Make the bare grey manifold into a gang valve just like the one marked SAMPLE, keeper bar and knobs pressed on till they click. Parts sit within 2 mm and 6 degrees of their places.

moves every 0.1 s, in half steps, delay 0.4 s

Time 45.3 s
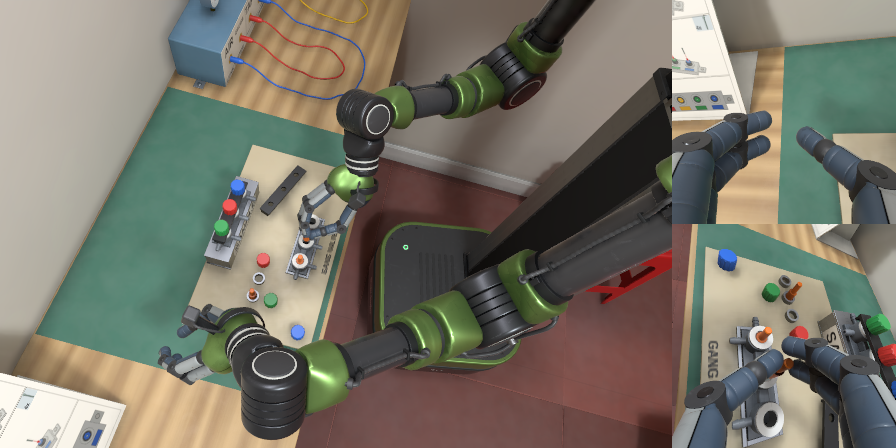C564 R513698345441560446420447528001t500491646i512507646m488510647e608666419 L464680288427568506527521594021t500519645i512481646m488482646e579658301

R500506500501500498500
R500508500501500496500
R499508502
R501510503
R501512503
R502514501
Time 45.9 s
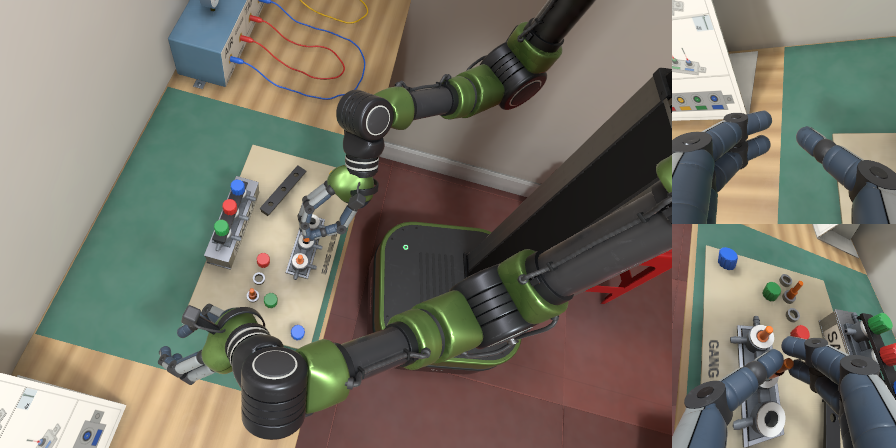C564 R513698345441560446420447528001t500491646i512507646m488510647e608666419 L464680288427568506527521594021t500519645i512481646m488482646e579658301

R502514501
R502514501
R504514501
R504514501
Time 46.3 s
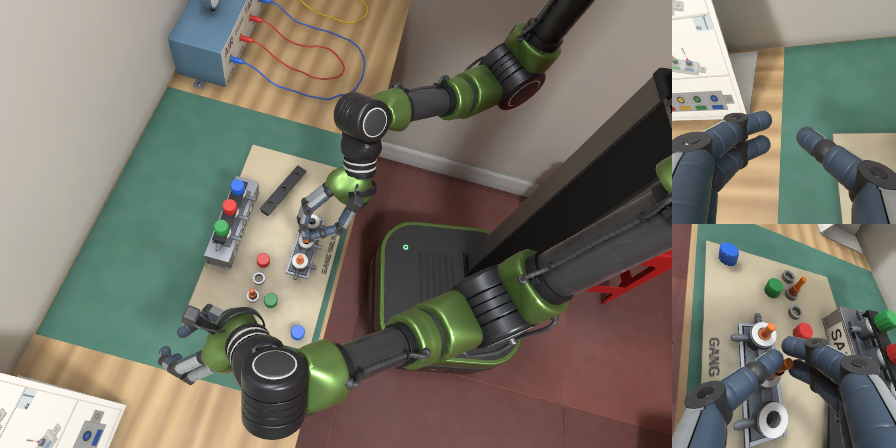C564 R512700345442562446419448528001t500491646i512507646m488510647e607666419 L464680288427568506527521594021t500519645i512481646m488482646e579658301

R504514501
R501514503
R501510503
R501506503
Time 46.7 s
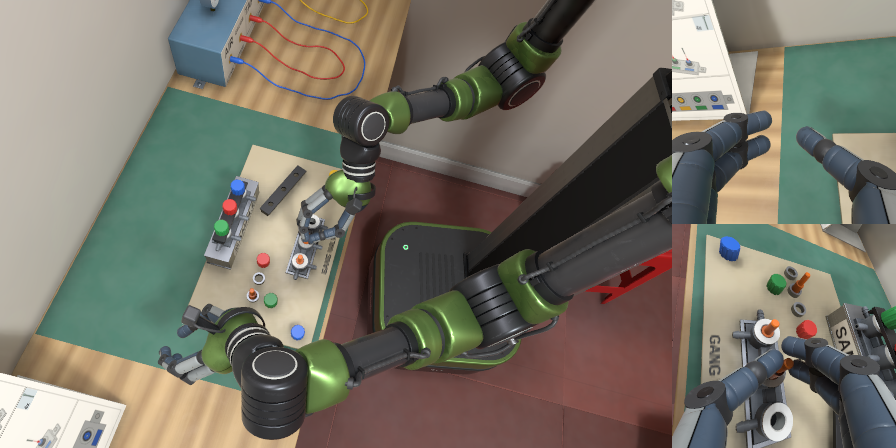C564 R512703344442562446419448528001t500491646i512507646m488510647e607666419 L464680288427568506527521594021t500519645i512481646m488482646e579658301

hold
hold
hold
Rt500501500m500496499
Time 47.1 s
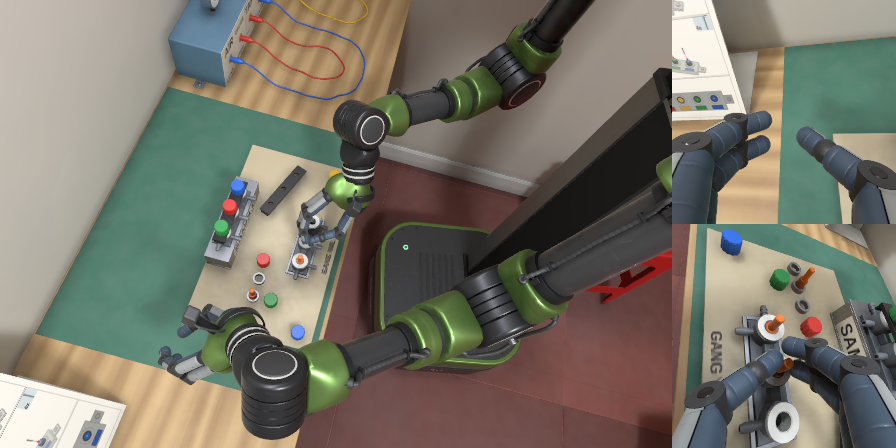C564 R513705344442562446419448528001t500491646i512507646m488510647e607666419 L464680288427568506527521594021t500519645i512481646m488482646e579658301

Rm500499500
Rt500499500i500501500m500501500
Rt500498500i500503500m500502500
Rt500497499i500504500m500503499
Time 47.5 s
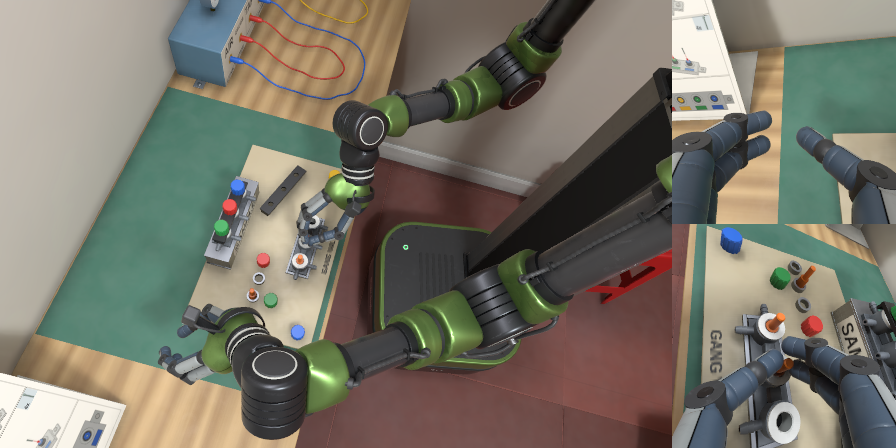C564 R513705344442562446419448528001t500491646i512507646m488510647e607666419 L464680288427568506527521594021t500519645i512481646m488482646e579658301

Rt500495499i500505500m500505499
Rt500494500i500506501m500505500
Ri500506501m500503500
hold
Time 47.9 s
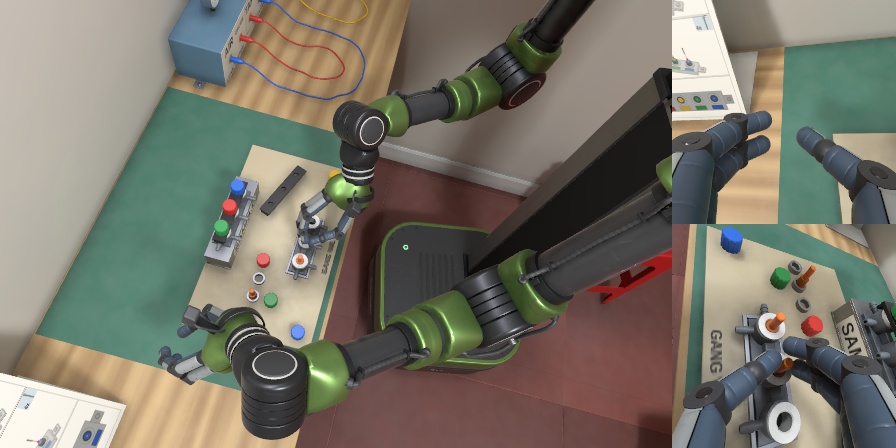C564 R513705344442562446419448528004t500489646i512508646m488512648e607666419 L464680288427568506527521594021t500519645i512481646m488482646e579658301

hold
hold
hold
hold
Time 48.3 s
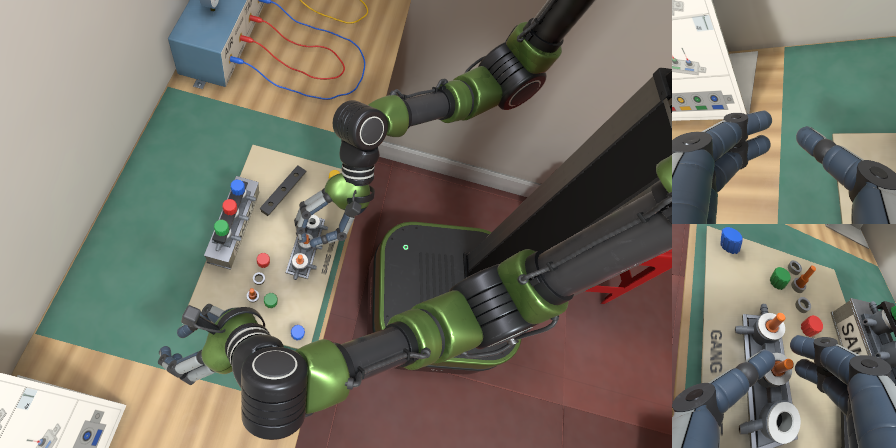C564 R513705344442562446419448528015t500483646i512515646m488516647e607666419 L464680288427568506527521594021t500519645i512481646m488482646e579658301

hold
R502496501
R502484501
R502472505500502500500
R503462520498514499500
R502462541494528500500
R504468559490540498500
R501474571488546498500
R502480575488550498500
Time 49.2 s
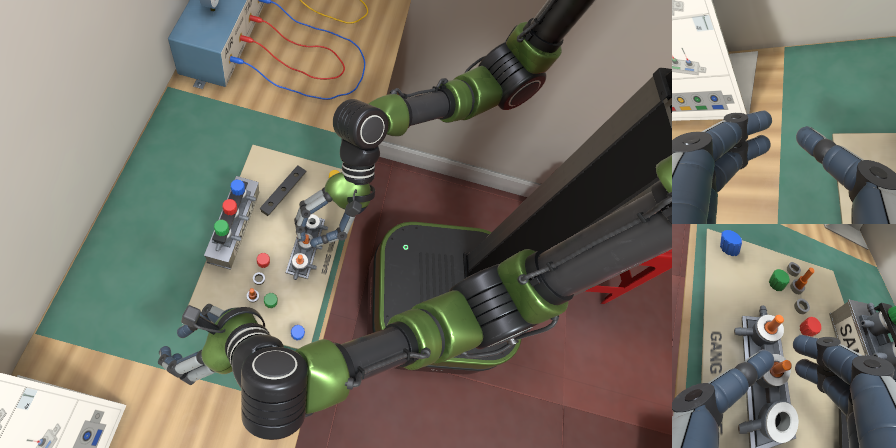C564 R513704344442562447419449528016t500483646i512516647m488516647e607666419 L464680288427568506527521594021t500519645i512481646m488482646e579658301

R501484577488552498500
R500488575488552498500
R501490573488552498500
R501492571487552500500
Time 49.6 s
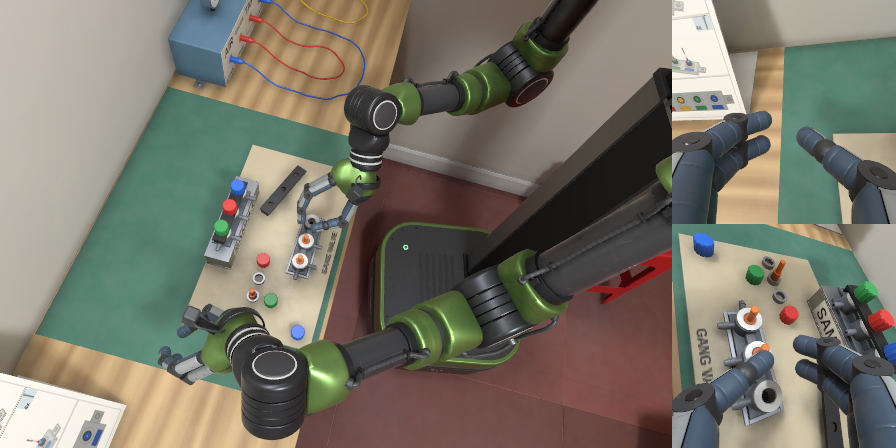C564 R512699352434560455425451544016t500483646i512516647m488516647e613667423 L464680288427568506527521594021t500519645i512481646m488482646e579658301

R502492569487552500500 L503498503
R502492569487552500500 L509502510497502501500
R500492568488552498500 L519506522496506500500
R500496570488552498500 L537516544491516501500
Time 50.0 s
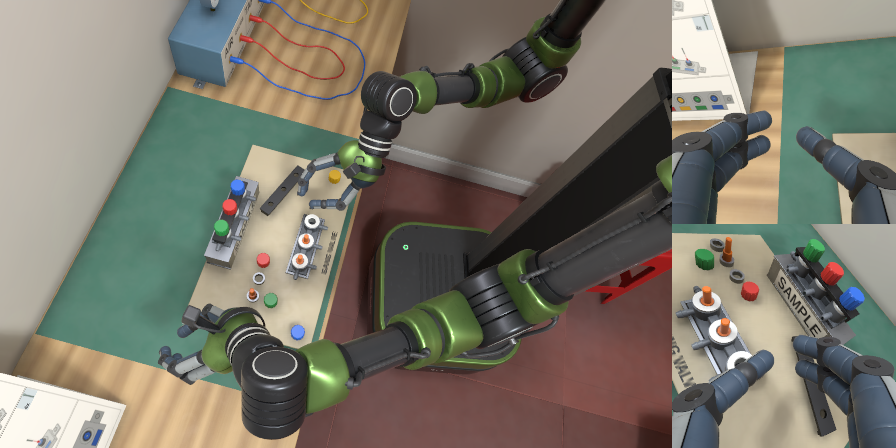C564 R512697364425559471439455566016t500483646i512516647m488516647e621667427 L464680288427568506527521594021t500519645i512481646m488482646e579658301

R500494570488552498500 L554526563486524503500
R500496570488552498500 L569536579482532504500
R500494570488552498500 L576540588477538504500
R500496570488552498500 L580542596477542504500
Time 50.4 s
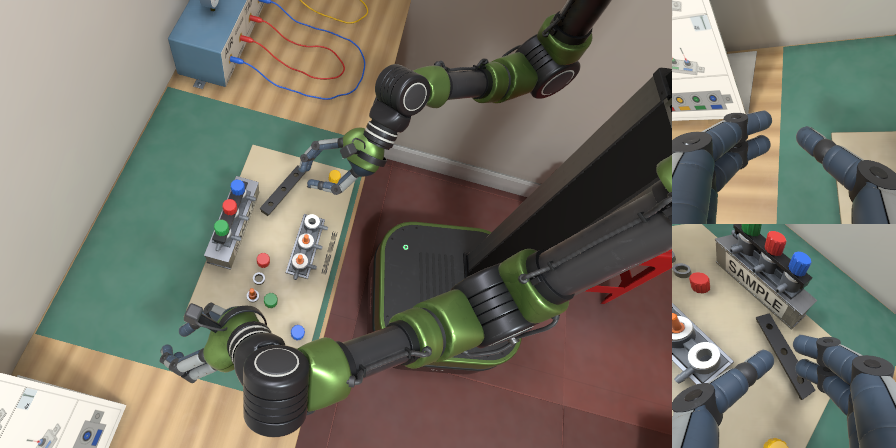C564 R512696375420559489460461583016t500483646i512516647m488516647e628667429 L465680289427568506527522594021t500519645i512481646m488482646e579659301

R499498572488552498500 L580546596475542504500
R498498574487552500500 L577548592477540504500
R497498576487552500500 L571548584480536503500
R497502576488550498500 L555540565484528503500
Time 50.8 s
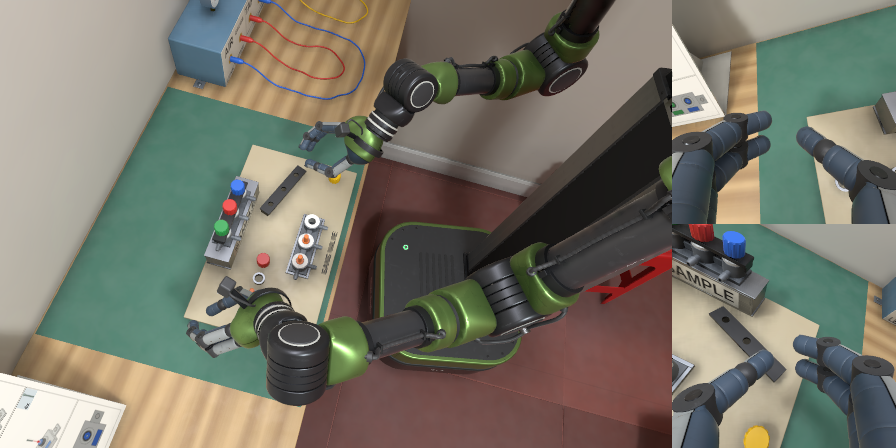C564 R511695386420560507484467593016t500483646i512516647m488516647e632667431 L474685300427567511540530586021t500519645i512481646m488482646e588662306

R499504572490546498500 L538532546489520502500
R500506558492536499500 L521520525
R499508542494526500500 L510512512
R500506523498516499500
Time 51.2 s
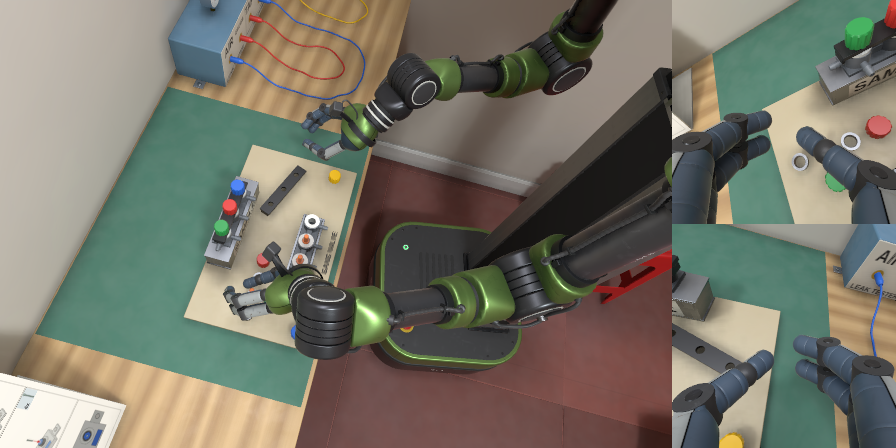C564 R511695398426562525510474596016t500483646i512516647m488516647e634666431 L486693314428567518557541571021t500519645i512481646m488482646e598665312

hold
hold
hold
R502500501
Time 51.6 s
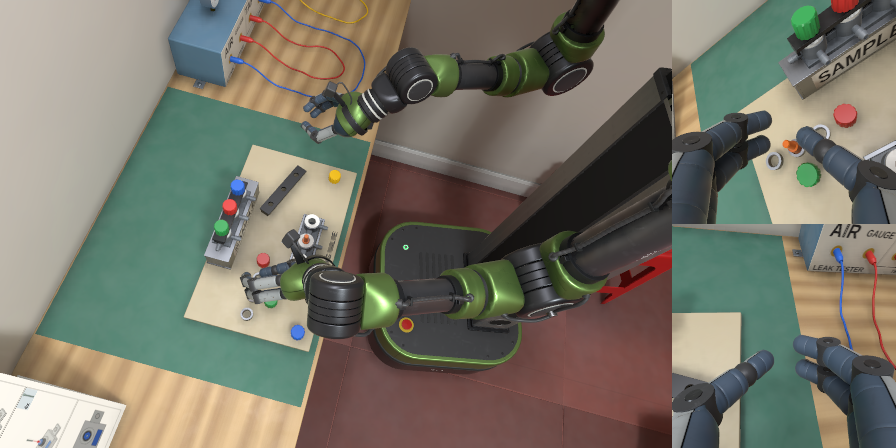C564 R510696408433565537530479593016t500483646i512516647m488516647e635666431 L491697320429568521562545564021t500519645i512481646m488482646e603666314

hold
hold
hold
hold
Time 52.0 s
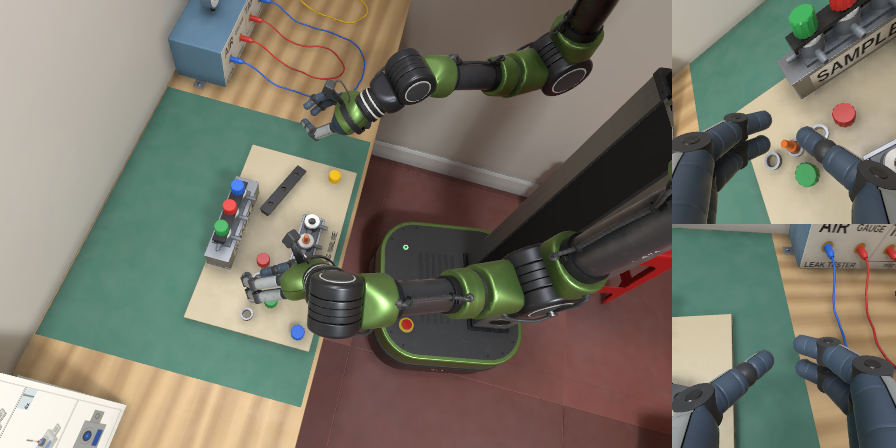C564 R510697409435565539534478592016t500483646i512516647m488516647e634666431 L491697320429568521562545564021t500519645i512481646m488482646e603666314

L501498498
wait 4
L495514496
L488532491
L485546488
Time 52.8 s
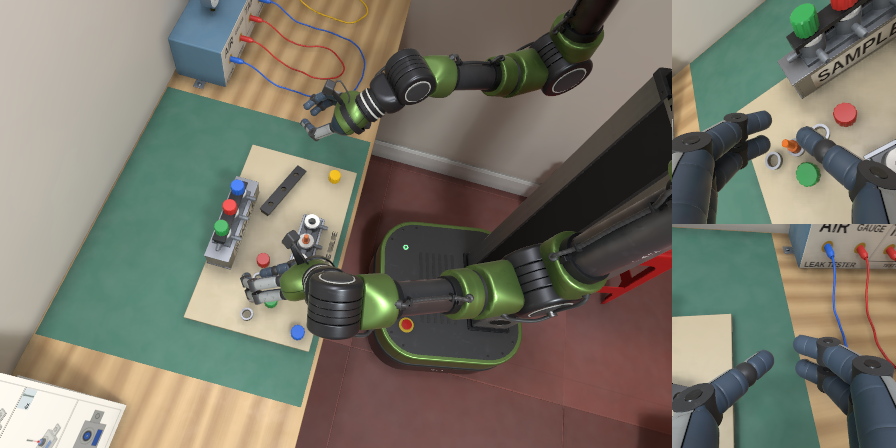C564 R510697409435565539533478592016t500483646i512516647m488516647e634666431 L491697320429568521562545564021t500519645i512481646m488482646e603666314

L485550490
L491542495
L497530497
L502518501
L502508501
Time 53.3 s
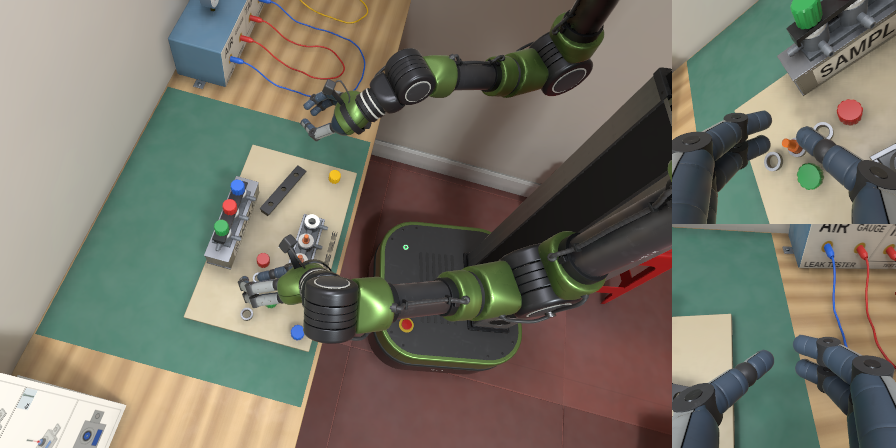C564 R510697409435565539533478592016t500483646i512516647m488516647e634666431 L489701319429568521562545564021t500519645i512481646m488482646e601666313

hold
hold
hold
Lt500496500i500505500m500504500
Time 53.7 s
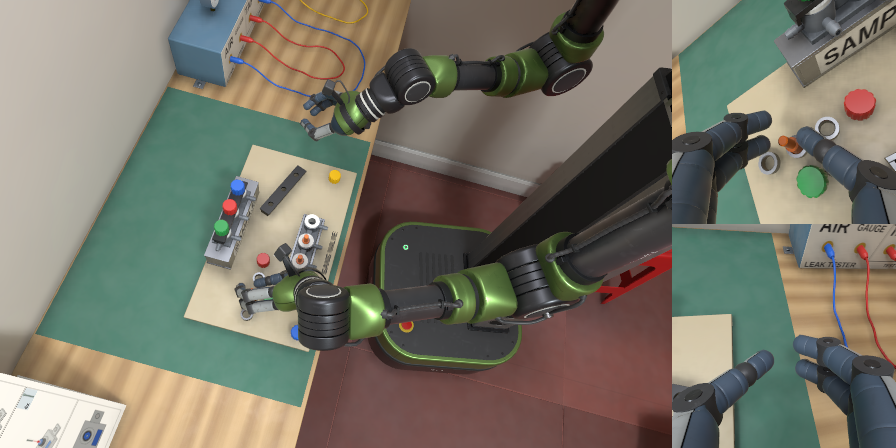C564 R510697409435565539533478592016t500483646i512516647m488516647e634666431 L488707318429568521562545564021t500519645i512481646m488482646e601666313

hold
Lm500504500
Lt500496500i500505500m500504500
Lt500496500i500505500m500504500
Li500505500m500504500
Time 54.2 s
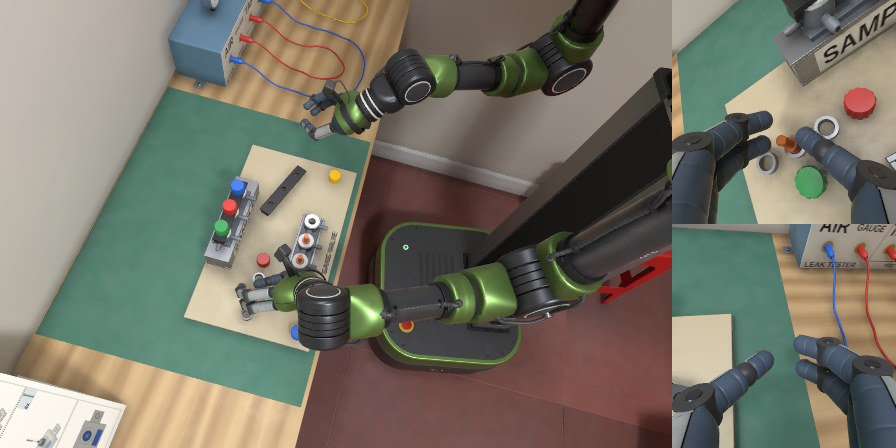C564 R510697409435565539533478592016t500483646i512516647m488516647e634666431 L488707318429568521562545564017t500517645i512483646m488483646e601666313

Lt500496500i500505500m500504500
Lt500496500i500505500m500504500
Li500505500m500505500
Lt500499499i500501499m500502499
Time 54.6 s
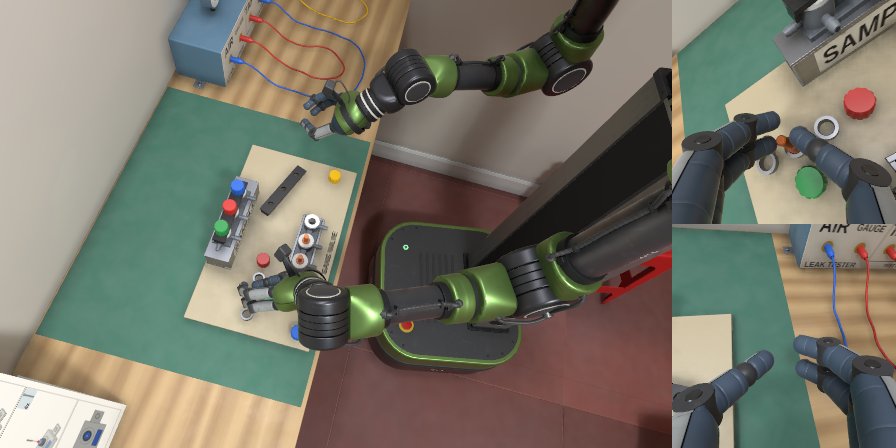C564 R510697409435565539533478592016t500483646i512516647m488516647e634666431 L488707318429568521562545564007t500513645i512489647m488488646e601666313

L502492501
L502482501
L507462509t500498500i500501500m500503499
L519440524
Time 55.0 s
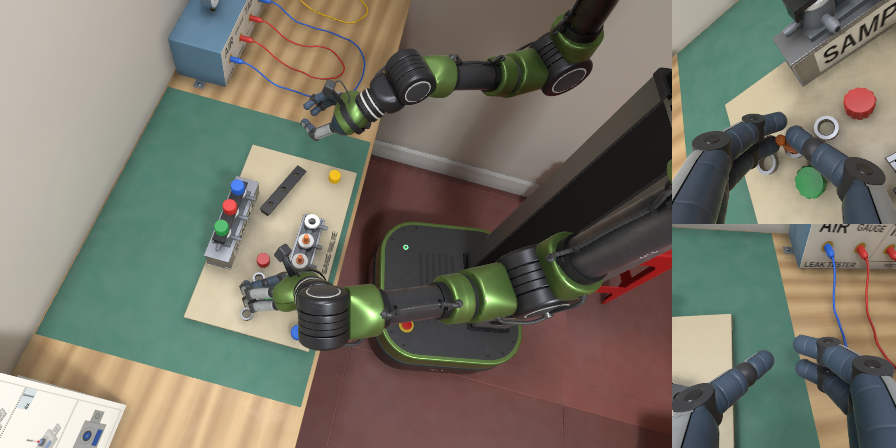C564 R510697409435565539533478592016t500483646i512516647m488516647e634666431 L488707318429568521562545564001t500510645i512494647m488490647e601666313

L536430547497502501500
L556432574
L570444594497502503500
L579458608497500503500
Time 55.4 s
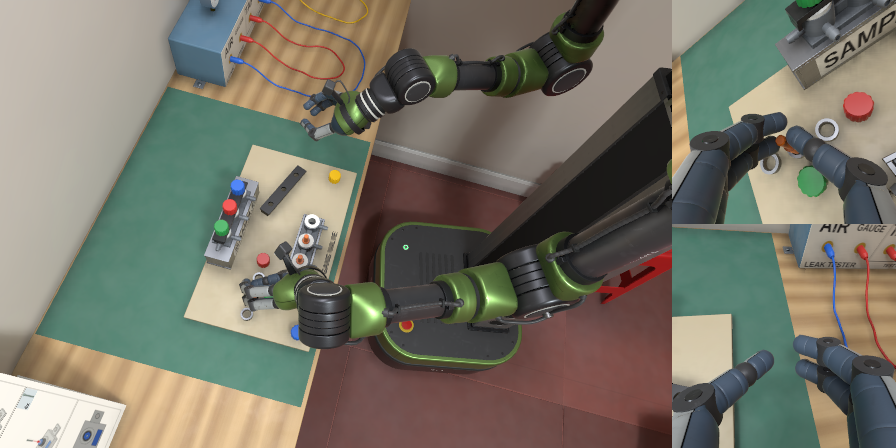C564 R510697409435565539533478592016t500483646i512516647m488516647e634666431 L488704319429568521562545564001t500511645i512494646m488490647e601666313

L582472614
L585486617497500503500
L580502611499502504500
L575518603499502504500
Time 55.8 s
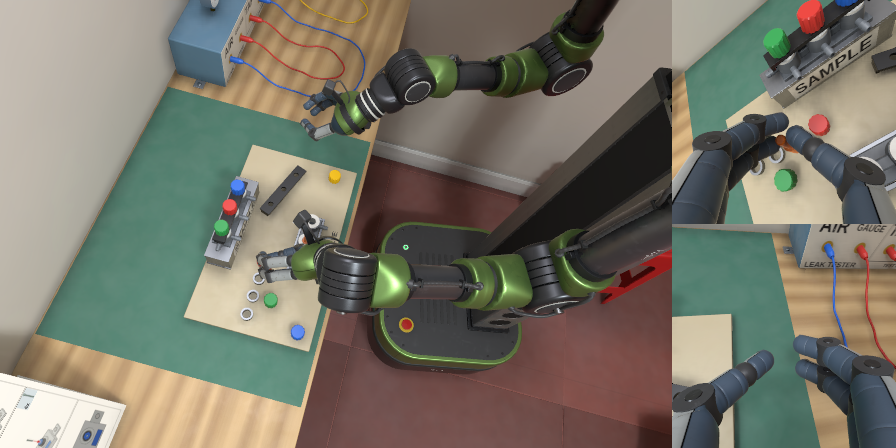C564 R510697409435565539533478592016t500483646i512516647m488516647e634666431 L496694330429568520562547563001t500510646i512495646m488490647e607667315

L562528581
L542532554
L526530529
hold
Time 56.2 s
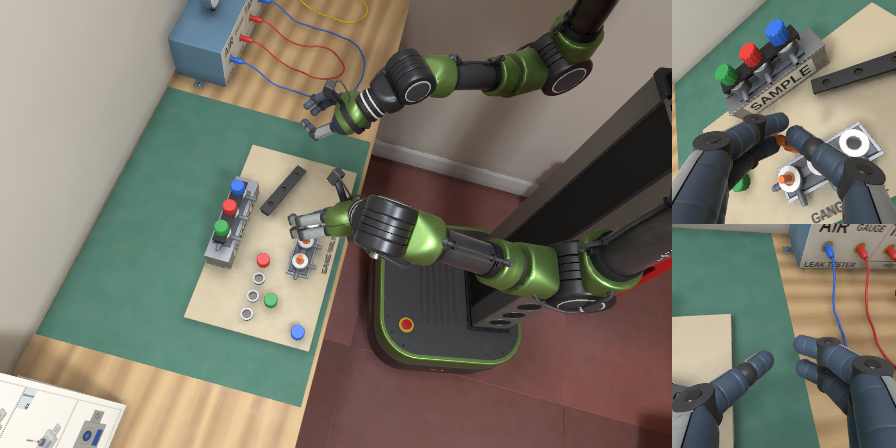C564 R510697410435565539533478592016t500483646i512516647m488516647e634666431 L508692348428567518561549562001t500510646i512495646m488490647e619667316

hold
hold
hold
hold
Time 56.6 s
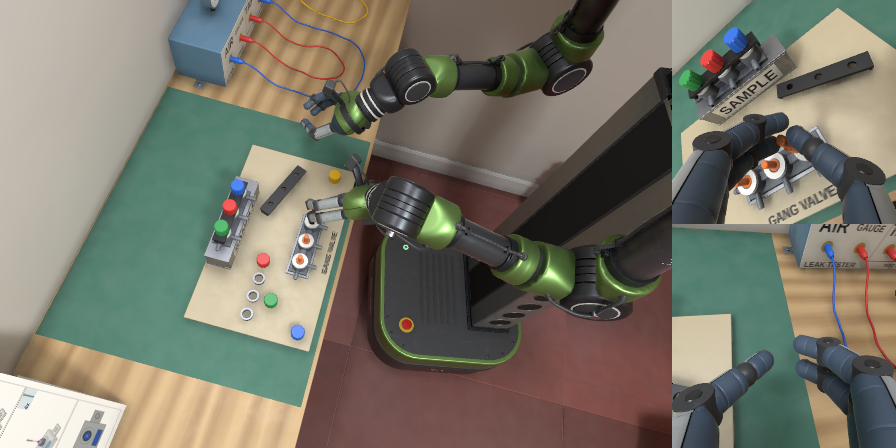C564 R510697410435565539533478592016t500483646i512516647m488516647e634666431 L515697356427566518561550562001t500510646i512495646m488490647e626667314

L500500500
L500504500503500499500
L498506499504500495500
L498508499507500494500
L496510499
L499512497503500497500
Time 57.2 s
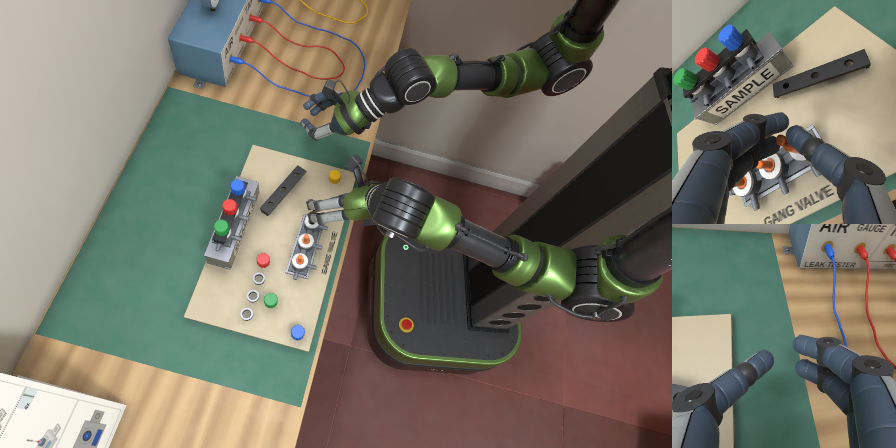C564 R510697410435565539533478592016t500483646i512516647m488516647e634666431 L515698357428566519561549562001t500510646i512495646m488490647e627667313

L500514500
L502514501
L502514501
L503514499
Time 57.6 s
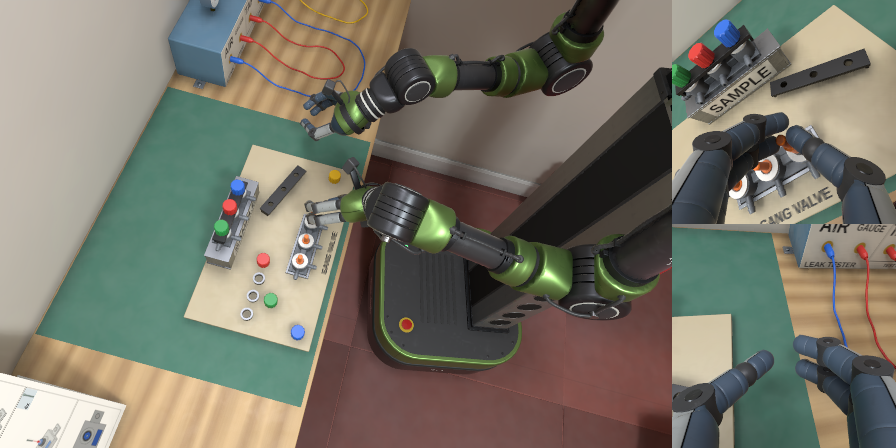C564 R510697410435565539533478592016t500483646i512516647m488516647e634666431 L514700357429568521563546563001t500510646i512495646m488490647e626667314

L503514499
L503514499
L502514501
L504514501
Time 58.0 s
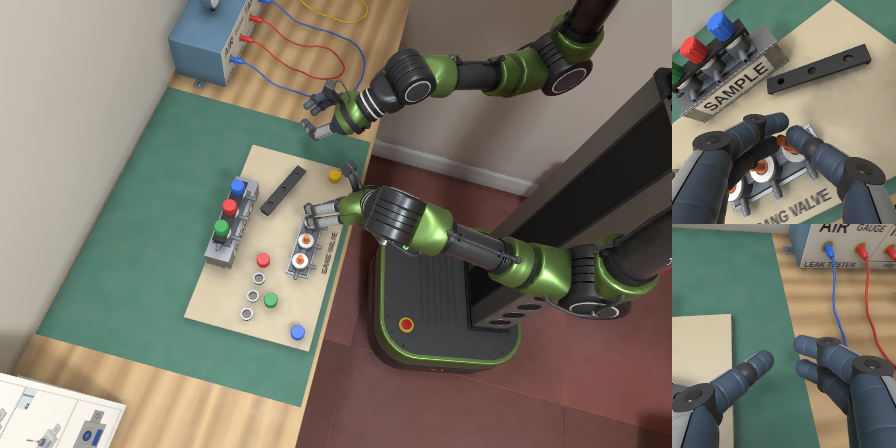C564 R510697410435565539533479592016t500483646i512516647m488516647e634666431 L514702357430568521563546563001t500510646i512495646m488490647e626667314

L502512501
hold
L503502499
hold
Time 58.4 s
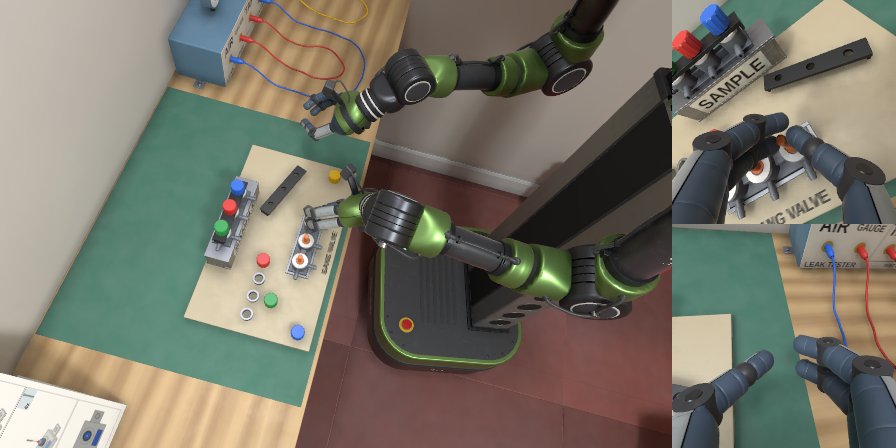C564 R510697410435565539533478592016t500483646i512516647m488516647e634666431 L514704356430568521563546563001t500510646i512495646m488490647e626667314

hold
hold
Rt500499500i500501500m500501500
Rt500486503i500513503m500513503
